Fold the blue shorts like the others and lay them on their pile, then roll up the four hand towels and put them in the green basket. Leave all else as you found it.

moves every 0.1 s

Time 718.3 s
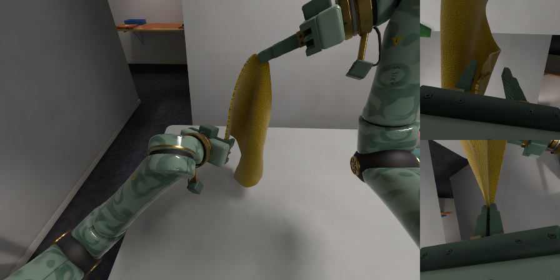C542 R530525338426553541452500413002e589564298 L514576332547547575415500553033e437598270 E494542

hold
hold
L500499499500500500484
hold
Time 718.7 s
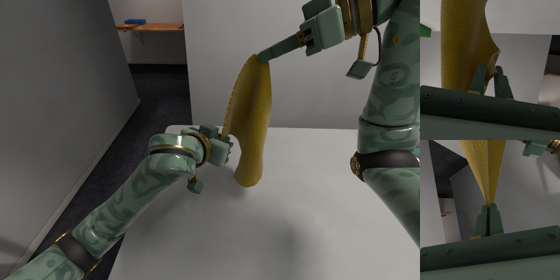C542 R530525338426553541452500413002e589564298 L514576332547547575415500553017e437598270 E494542

hold
L500500499500500500492
L500500499500500500492
L500499500500500500495
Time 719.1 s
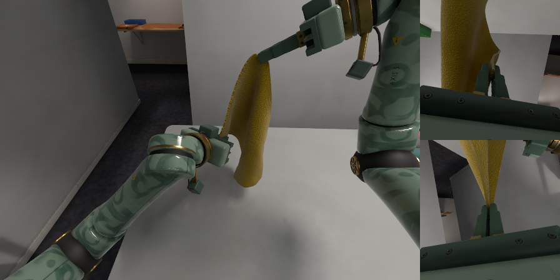C542 R530525338426553541452500413002e589564298 L514576332547547575415500553007e437598270 E494542

L500499500
hold
hold
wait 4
R503501498500500501500 L492494498500503501500
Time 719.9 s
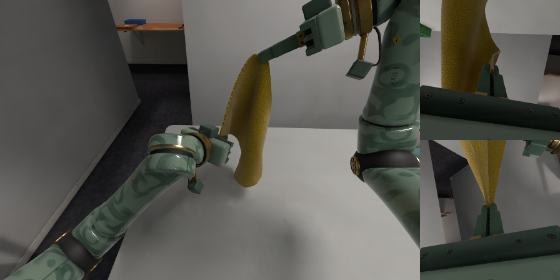C542 R530525338426553541452500413002e589564298 L514576332547547575415500553003e437598270 E494542

R506504497501499502500e499511497 L482487498500506501500
R509507496502498504500 L473480497499510501500
R510510496503498505500 L467476497499513501500
R510510495503498505500 L468476496499514501500
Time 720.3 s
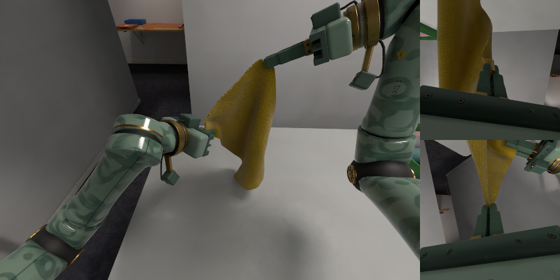C542 R534528336422547541454500411002e589571295 L503569331555548568423499563003e425593272 E494542

R509509495503498505500 L474477496499514502500
R507507496503497504500 L484479496500512505500
R505507497503497503500 L491483497502508509500
R504507497503497502500 L495485499504505512500
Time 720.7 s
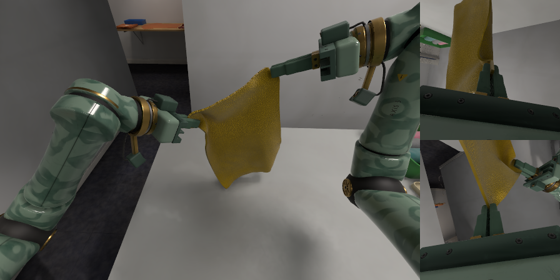C542 R537531335418540540457501410002e588579292 L495561330562552559434494575003e415583276 E494542

R504506497504497501500 L496485499505504514500
R504506497505497501500 L497485499506503516500
R504506497504498501500e493510495 L496486499506502516500
R503505497504497500500 L496487499506502516500
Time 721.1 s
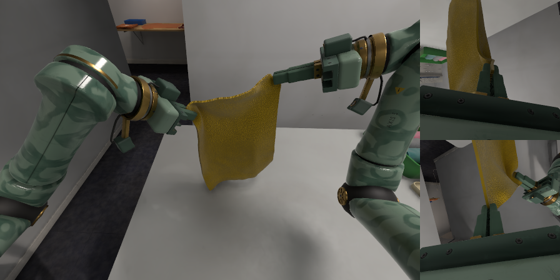C542 R538534334415536539461506408002e586584289 L493555330552560561441473577003e413571282 E494542

R502505497504497500500 L496487499506503516500
R502505498504497501500 L497487499506503516500
R503505498505497501500 L497487499506502516500
R503505497505497500500 L497488500506502516500e505477508
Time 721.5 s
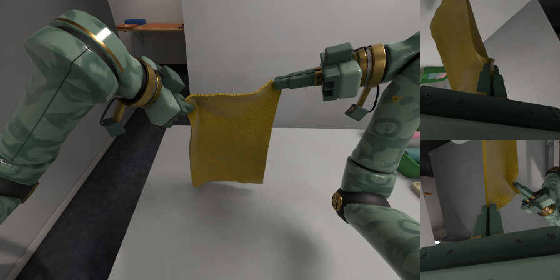C542 R539537333413533537465512407002e584587288 L492550330539565565453454575003e414559286 E494542

R502504497504497500500 L497489500506503516500
R501503497504497501500 L497490500506503516500
R501503497504497501500 L497491499506502515500
R500502497504497501500 L498492499507502515500
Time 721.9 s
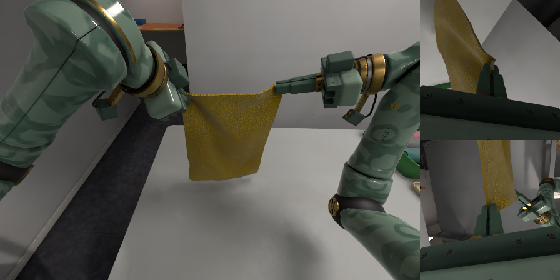C542 R540539332411530535469517407002e582590286 L490546330526567570469438572003e416550289 E494542

R500502498505497501500 L498492500507503516500
R500501498505497500500 L498494500506503516500
R500501497504497500500 L498495500505502515500
R500500497503497501500 L498497500505502512500
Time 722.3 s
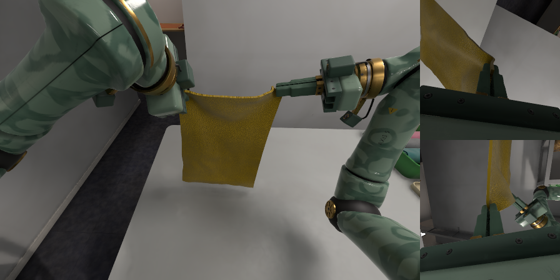C542 R540540331410527533473523407002e581591285 L490544330514565575487426566003e418542290 E494542

R500499498502498501500 L499498500504501508500
L499499499502501504500
R500499499501500500500
hold
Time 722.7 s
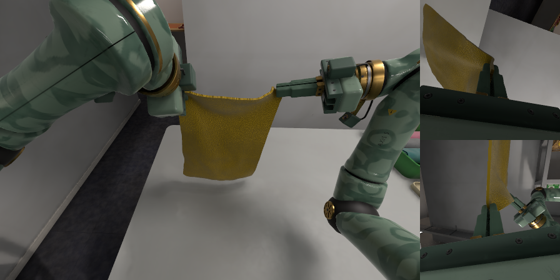C542 R540540331409526532474525407002e580592285 L489543330510563577494423564003e418541290 E494542

hold
hold
hold
hold
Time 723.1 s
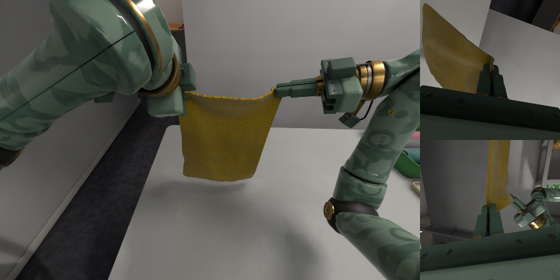C542 R540540331409526532474525407002e580592285 L489543330510563577494423564003e418541290 E494542

hold
hold
hold
hold
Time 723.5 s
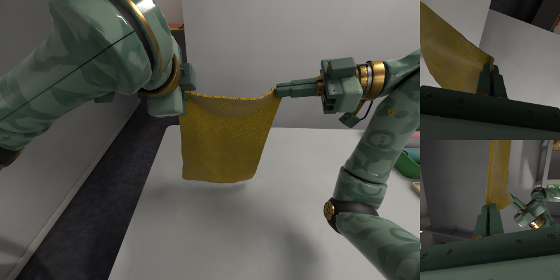C542 R540540331409526532474525407002e580592285 L489544330510563577494423564003e418541290 E494542

hold
hold
hold
hold
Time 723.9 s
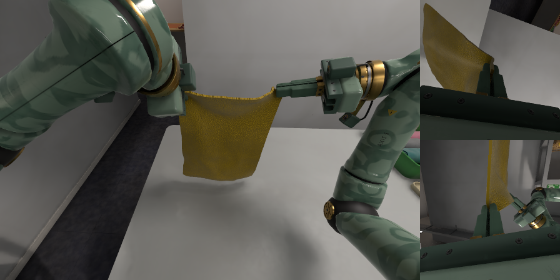C542 R540540331409526532474525407002e580592285 L489544330510563577494423564003e418541290 E494542

hold
hold
hold
hold
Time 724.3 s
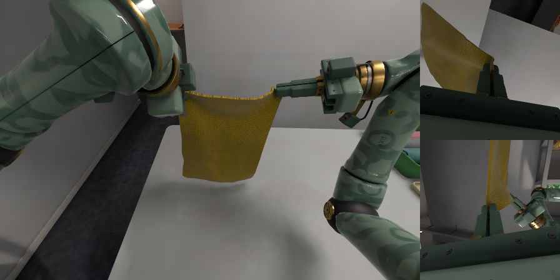C542 R540540331409526532474525407002e580592285 L489544330510563577494423564003e418541290 E494542

hold
hold
hold
hold
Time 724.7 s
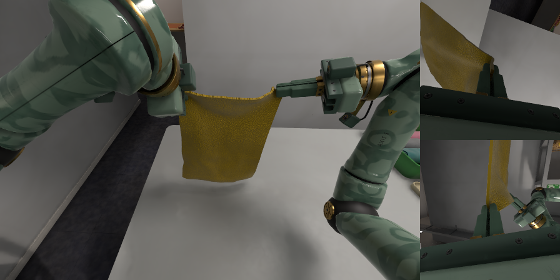C542 R540540331409526532474525407002e580592285 L489543330510563577494423564003e418541290 E494542

hold
hold
hold
hold
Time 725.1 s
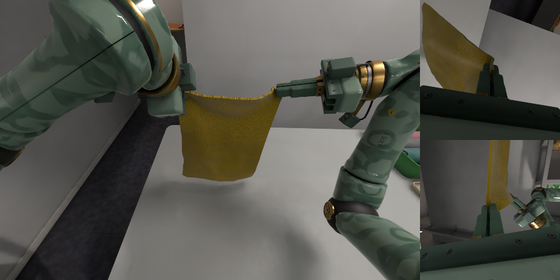C542 R540540331409526532474525407002e580592285 L489543330510563577494423564003e418541290 E494542

hold
hold
hold
hold
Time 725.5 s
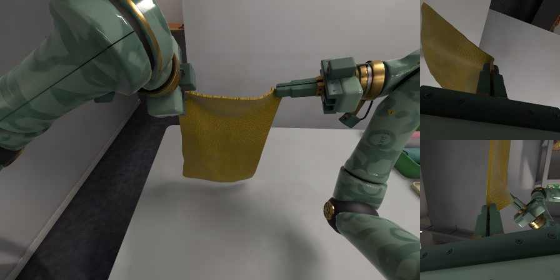C542 R540540331409526532474525407002e580592285 L489543330510563577494423564003e418541290 E494542

hold
hold
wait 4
B499498499
B498492497
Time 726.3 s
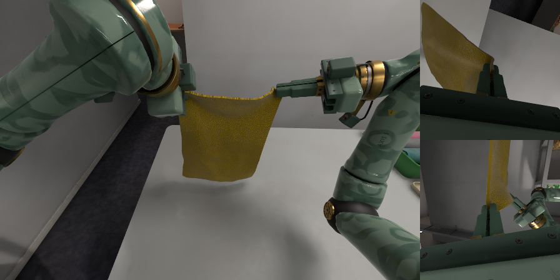C542 R540540331409526532474525407002e580592285 L489544330511563577494423564003e419541290 E494542

B496485495
B493477493
B491470491
B490464489
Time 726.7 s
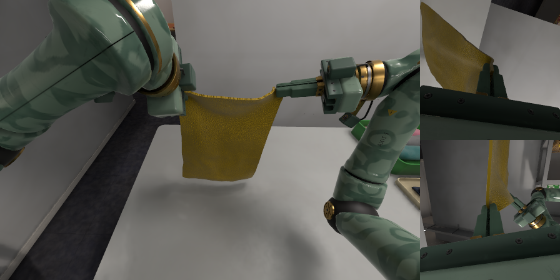C542 R540540331409526532474525407002e580592285 L489544330511563577494423564003e419541290 E494542

B488459487
R501500500 B487455485
B486452484
B485449484
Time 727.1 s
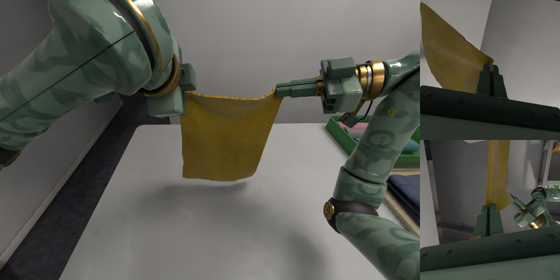C542 R540540331409526532474525407002e580592285 L489543330510563577494423564003e418541290 E494542

B485448484
B485448483
B485449483
B485451485
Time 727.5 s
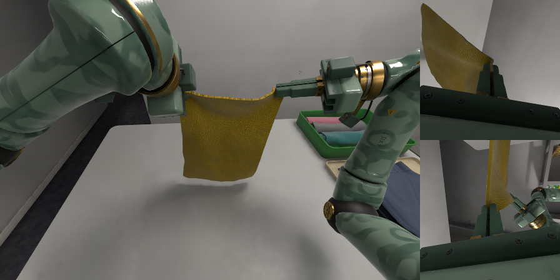C542 R540540331409526532474525407002e580592285 L489544330510563577494423564003e418541290 E494542

B486454486
B488459487
B490464488
B491470490
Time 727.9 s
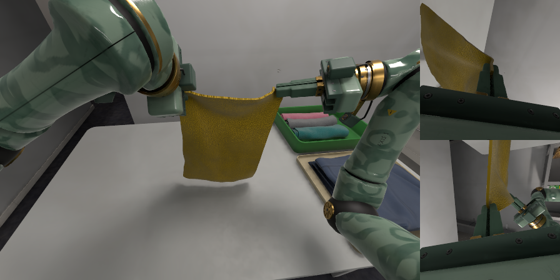C542 R540540331409526532474525407002e580592285 L489543330510563577494423564003e418541290 E494542

B493477493
B496485495
B498492497
hold
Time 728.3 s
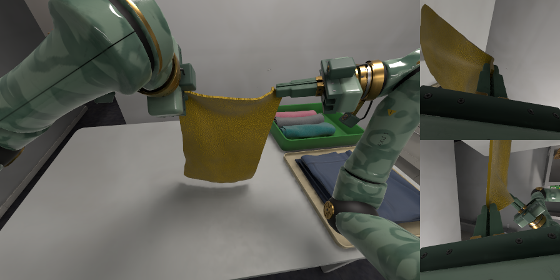C542 R540540331409526532474525407002e580592285 L489543330510563577494423564003e418541290 E494542

hold
hold
hold
hold
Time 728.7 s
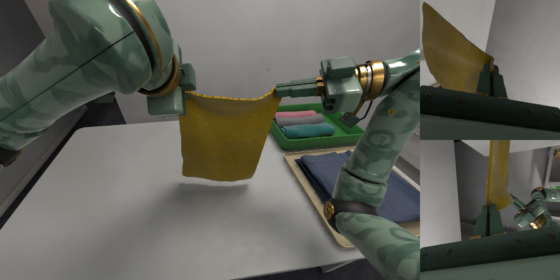C542 R540540331409526532474525407002e580592285 L489543330510563577494423564003e418541290 E494542

hold
E508505
E520511
E527514
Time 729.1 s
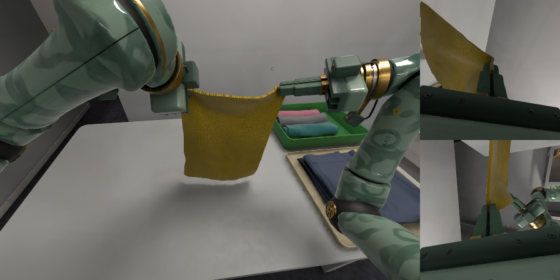C543 R543539330410526535472525407002e582591283 L492543331513563577496423564003e420540293 E496543

hold
hold
hold
hold
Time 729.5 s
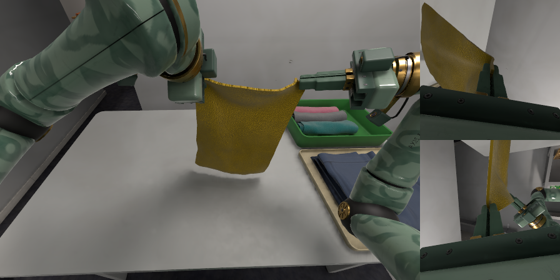C545 R550538328412526541465525410002e586591278 L500542332518563576500423564003e425539299 E500545

hold
hold
hold
hold
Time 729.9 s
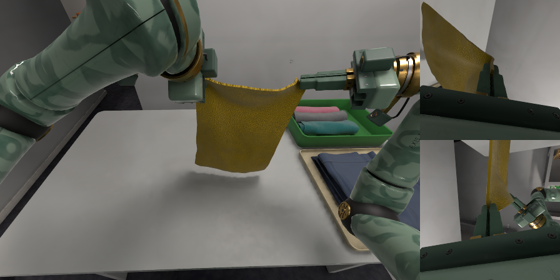C545 R550538328413526541465525410002e586591278 L500542332518563576500423564003e425539299 E500545

hold
hold
hold
hold
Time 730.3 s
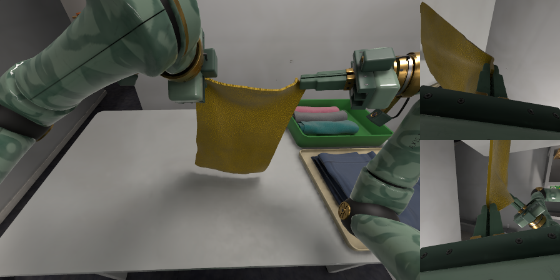C545 R550538328413526541465525410002e586591278 L500542332518563576500423564003e425539299 E500545

R494500506 L493500506
R487500514 L486500514
R479499523 L478500523
R476499529e467491516 L473499530
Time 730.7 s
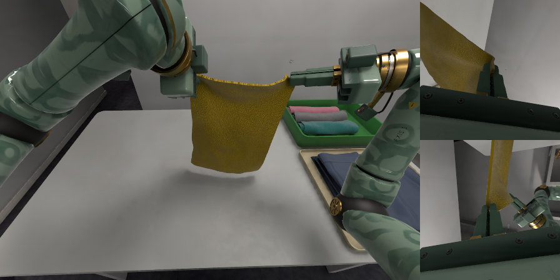C545 R546538333412526540465525409002e580589281 L495542337518563575500423564003e422544298 E500545

R476499533e463489516 L473500533
R478500534e465487515 L475500533501499501500
R481500534e468485513 L479500533
R483500534e471483512 L481500534
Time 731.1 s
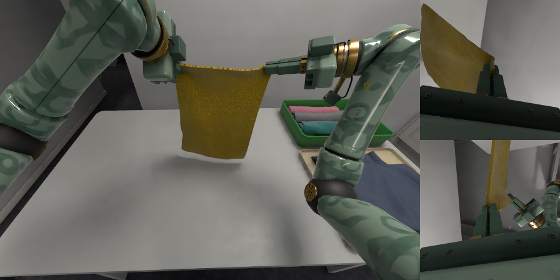C545 R536538348412526540466524409002e566583287 L484542352517563575500423564003e418550296 E500545

R485500535e475480511 L483499534500500500500
R488501535e479479511 L486499534
R491501535501501499500e485477511 L490499535
R493501537501500499500e491474512 L493500536
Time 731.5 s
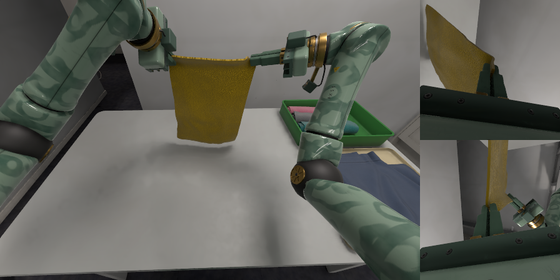C545 R531539363412526540466525409002e557574292 L478543368517564575500424565003e419552296 E500545

R496502542501500500500e499468514 L496501540
R499504545500499500500e508462514 L498503544
R502507542500499500500 L501506541
R504511534501499499500 L502509533
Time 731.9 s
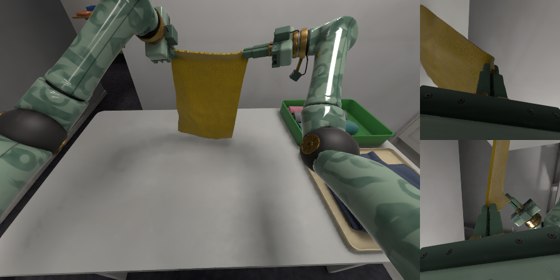C545 R529541381410526536470524408002e560558298 L477545386517564575500424565003e427549298 E500545

R503519515502498498500 L502517514
R502525496502497496500 L502524496
R501526481503496495500 L500525481
R500521472503495496500 L501521472499500500500
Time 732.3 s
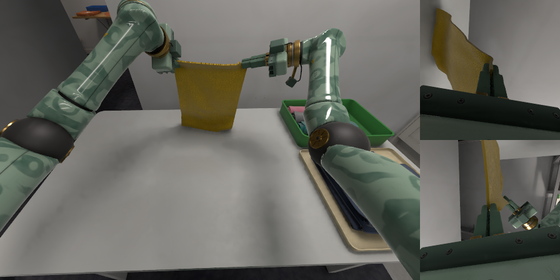C545 R530550382410529533475528407002e562559298 L477554386517563576500423564003e426555297 E500545

R500517465503494497500 L501517465
R500515461503493497500 L501516461498500500500
R501517462503493496500e493531486 L501518462
R500519465503494496500e497530485 L501520465498500501500
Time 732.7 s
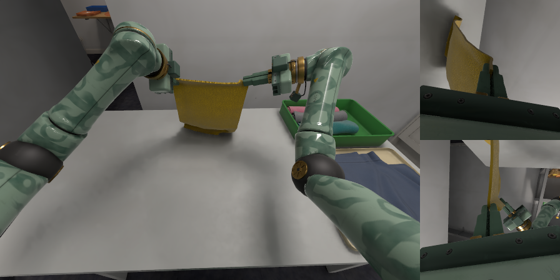C545 R530558367410533528484534407002e558575292 L477562371517564575499424565003e418564293 E500545

R501522467504494496500e508531482 L501522467497500501500
R501524468504493496500e513531480 L501524468
R501525468504493496500 L501526469498500500500
R500527469504494496500 L501528470498500500500
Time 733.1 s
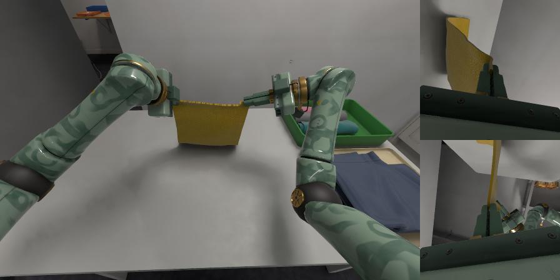C545 R530568354410537523493540409002e560589284 L477572358517566573500426567003e412571287 E500545

R500527470505494496500e513527477 L501528470498500500500
R501527470505493496500 L501527470498500500500
R501527469504493496500 L501527470498501500500
R501527469504493496500 L500527470498500501500
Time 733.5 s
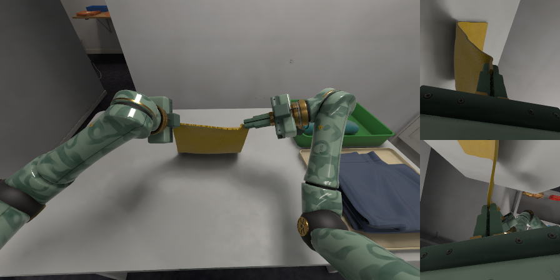C545 R530580341411541519503546412002e564600273 L477584345517567572500427568003e407579281 E500545

R501527470505493496500e512519473 L500528470497500501500
R501527470506492496500e513518473 L501527471497500500500
R501527470506492496500 L501527470
R500527470506492496500 L500527470498500500500
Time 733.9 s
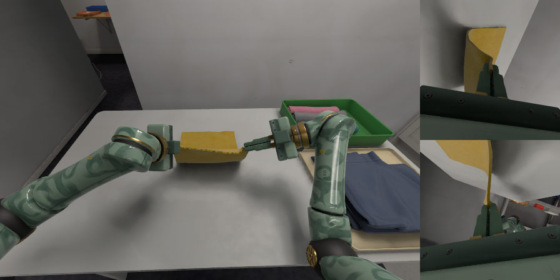C545 R530592329412545514515553417002e568608261 L478596332517570570500429571003e404585273 E500545

R501527470506492495500 L500528470497500500500
R501527470506492495500e509512472 L501528471497500500500
R501527471506492496500 L501528471497500501500
R501527471506492496500 L500527471
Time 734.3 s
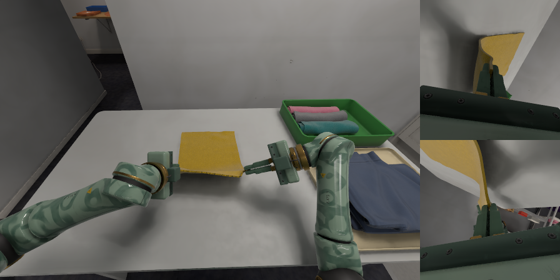C545 R530604316414550508527559424002e570613249 L478608320517572567500432573003e402591265 E500545

R500527471506491495500e507508472 L500527470497500500500
R500527470506490495500e508506472 L500528470496501500500
R501527470507490495500 L500528470496500500500
R500525471507490495500e503505473 L501526471496500500500
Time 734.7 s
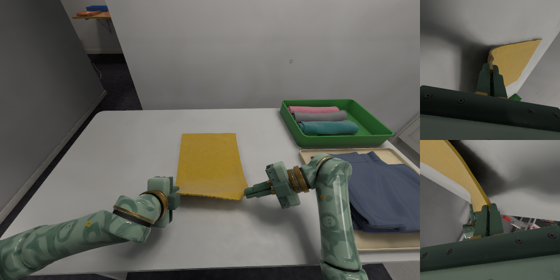C545 R530616304417556502541564435002e571616236 L478620307517575564500435576003e399596256 E500545

R500519476506492495500e507503478 L501519475496500500500
R501512482504495497500 L500512482497500500500
R501505490502498499500 L500506490498500500500
R500501497501499499500
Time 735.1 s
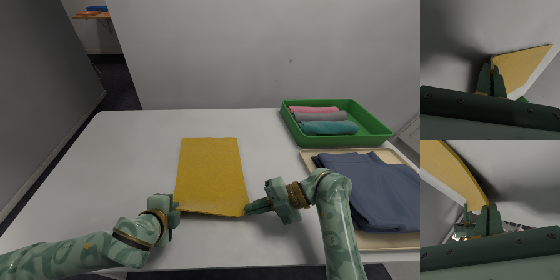C545 R530622296420560500549566442002e573617229 L478626299517577561500438579003e399598252 E500545

hold
hold
hold
hold
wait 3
